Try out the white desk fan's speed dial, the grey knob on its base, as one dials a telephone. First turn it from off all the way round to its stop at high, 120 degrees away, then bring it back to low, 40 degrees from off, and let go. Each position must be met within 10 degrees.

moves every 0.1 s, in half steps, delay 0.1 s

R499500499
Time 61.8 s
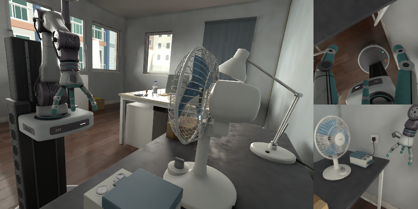C512 R430537381515598486401514494119t500431623i559534623m441534623e382459425

Rt500506503i497498501m503498501
Rt500531508i486492506m514492506
Rt500558506i469482509m531482509
Rt500576491i460477506m540477506
Rt500566480i464479502m536479502
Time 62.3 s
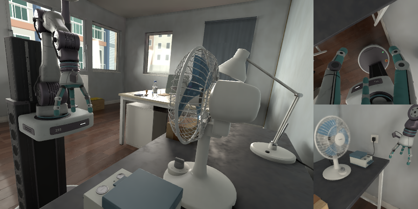C512 R430537381515598486401514494070t500472632i542524630m458524630e382459425

Rt500540482i477487499m523487499
Ri494497500m506497500
Rt500505496i498499499m502499499
Rt500497501i496498493m504498493
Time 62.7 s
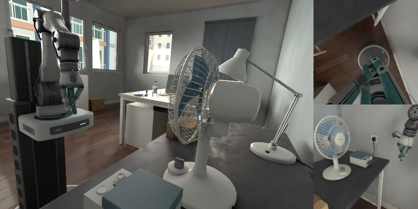C512 R430537381515598486401514494027t500524613i516509631m484509631e382459425

Rt500484509i494497478m506497478
Rt500476512i499500465m501500465
Rt500480509i504502470m496502470
Rt500484507i504503478m496503478
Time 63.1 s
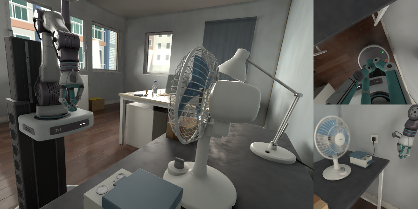C512 R430537381515598486401514494012t500517616i509505613m491505613e382459425

Rt500492503i502501492m498501492
Rt500497501i502501497m498501497
Ri501501498m499501498
R513502496497488500500
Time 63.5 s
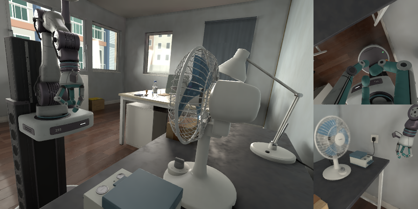C512 R430537381515598486401514494008t500501623i513508593m487508593e382459425

R531504494493472499500
R555510493486450497500
R575512492479432496500
R590516491473420496500
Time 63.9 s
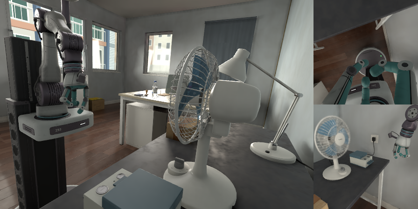C512 R436538380519597484404514475008t500500624i514508591m486508591e385459423

R602518491470414496500
R607522491466412497500
R609522489462414496500
R607524488459418496500
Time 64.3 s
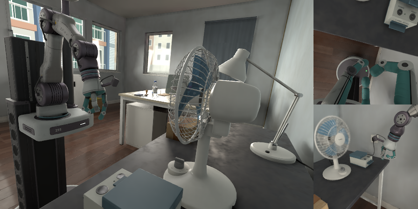C512 R456542378531593480435505424008t500500624i514508591m486508591e396461417

R606526487458420497500
R605530485456422499500
R603534484455426497500
R602538482452430497500
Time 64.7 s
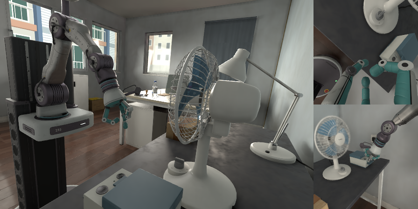C512 R480548374546585476493476403008t500500624i514508591m486508591e413468410

R599540480449432497500
R589542478450438499500
R575540478456448499500
R556534483465460499500
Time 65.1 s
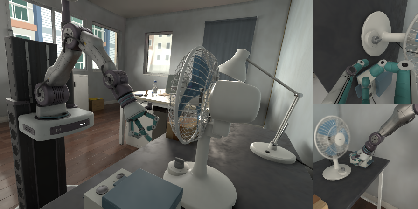C512 R500556370558577472534446423008t500500624i514508591m486508591e427478405

R540526486473472499500
R525518489482482499500
R516512493487488499500
R507506496493492499500
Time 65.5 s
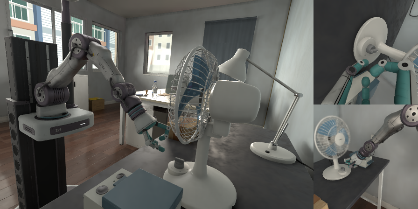C512 R508562367563572470547434441008t500500624i514508591m486508591e432484403

hold
hold
R499498499500500500500
hold
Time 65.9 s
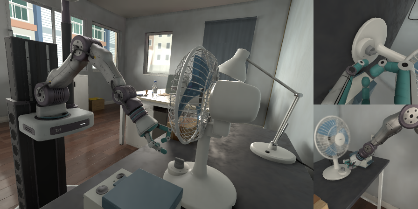C512 R509562367564571470548433444008t500500624i514508591m486508591e432484402

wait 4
R494498497
hold
hold
hold
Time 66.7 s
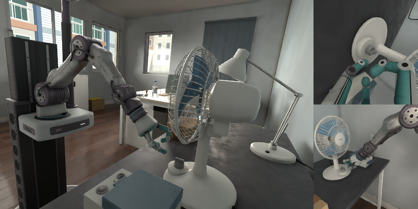C512 R508562367564571470548433444008t500500624i514508591m486508591e432484402

R503504491
R507510482500502500500
R513514476
R518514476500502500500
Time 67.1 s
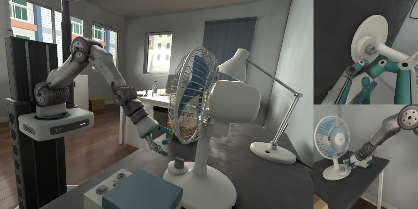C512 R510564364563571469548433443008t500500624i514508591m486508591e434487401

R520510480
R518504484
R516502493
R513498499500500497500
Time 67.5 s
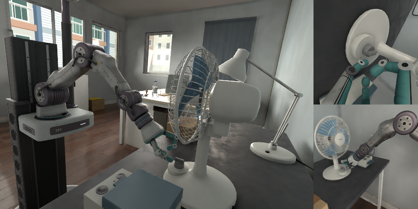C512 R514566361563571469548433443008t500500624i514508591m486508591e436490399

R507498504
R503498508500498500500
R501500513500496500500
R500498514
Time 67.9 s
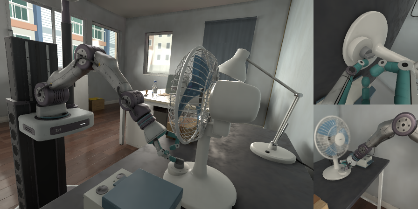C512 R516566363564571470548433444008t500500624i514508591m486508591e437492400

R503498514
R507498516500496500500t500499500
R511498514
R511498511t500499500
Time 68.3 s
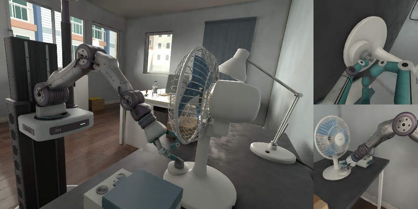C512 R517566364564571471549433444008t500501623i514508591m486508591e437492400

R511498508500498500500t500499500
R511498506
R517498503500498497500
R518498501
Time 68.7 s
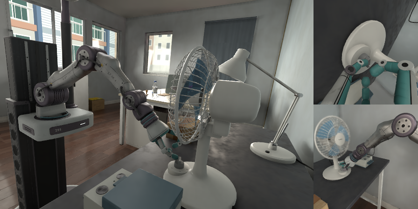C512 R519566366565571472550433445009t500499623i514508591m486508591e439493401

R513500499t500501500
R506498497
R503498497t500502500
hold
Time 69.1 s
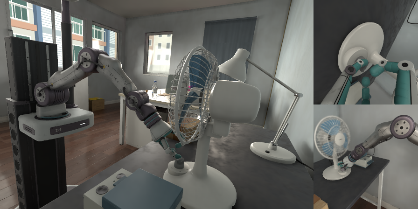C512 R521566366565571472549433445009t500498624i514508591m486508591e439494401

hold
hold
Rt500502499
hold
